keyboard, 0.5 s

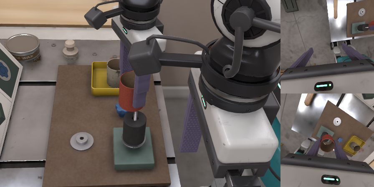R 17 489 536, -1 100 0, -43 -1 90, 53. L 100 381 245, 0 100 0, -9 0 100, 128. Base. Camera 685, 5 68 73, 100 -7 0

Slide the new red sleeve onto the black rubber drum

R> d8 f4 s6 x10
